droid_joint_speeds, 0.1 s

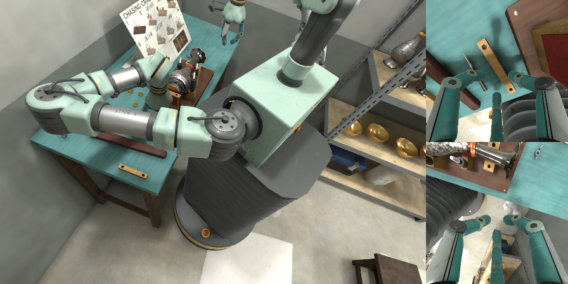R joints 125 52 -109 119 -102 107 -72, 404 -248 1030, 0 0 -100, 21 -98 0, 27, tips 0 -22 147, 18 11 147, -18 10 147. L joints 88 44 -95 137 -129 105 -3, 343 168 866, 0 0 -100, 45 -90 0, 46, tips 0 31 146, 27 -16 146, -27 -16 146. Torso joints 308. Base. Camera -83 478 1522, 27 -50 -83, -71 -68 18

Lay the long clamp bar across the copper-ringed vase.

[0.00, 0.00, 0.00, 0.00, 0.00, 0.00, 0.00, 0.81, 0.000, 0.000, 0.000, 0.000, 0.000, 0.000, 0.000, 0.000, 0.000, -0.21, -0.01, -0.14, -0.05, -0.25, -0.13, 0.05, 0.67, 0.000, 0.000, 0.000, 0.000, 0.000, 0.000, 0.000, 0.000, 0.000, 0.000, 0.000, 0.000, 0.00]
